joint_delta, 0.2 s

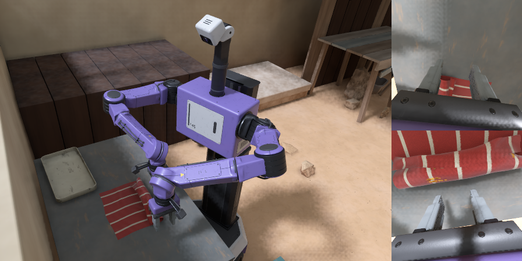R joints 94 24 80 110 61 97 75, 402 -13 62, 0 -1 -100, -34 -94 1, 50. L joints 114 36 61 92 -44 -90 -34, 539 164 119, 0 0 -100, 94 -34 0, 50. Torso joints 697. Base. Camera 1017 643 993, -65 -50 -57, -64 77 6

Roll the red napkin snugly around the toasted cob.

R473504486486484470500500 L499499500499500500500500
